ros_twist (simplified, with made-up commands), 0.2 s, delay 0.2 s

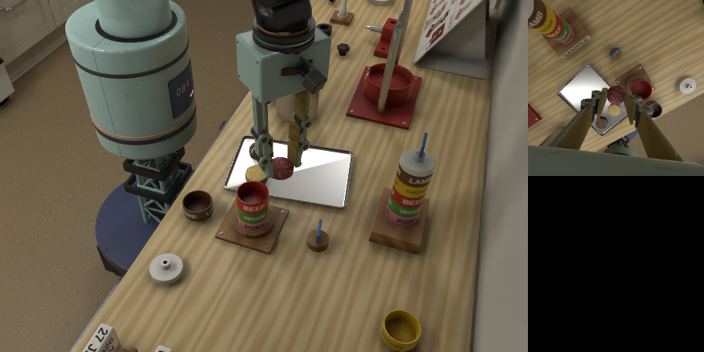R 513 -326 134, 1 1 -100, -66 -75 -2, 44. Camera 702 -941 734, -24 66 -71, 94 34 1

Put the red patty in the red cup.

twist: {linear: {x: -0.045, y: -0.098, z: -0.034}, angular: {x: 0.00, y: 0.00, z: -0.26}}
gripper: {position: 0.041}
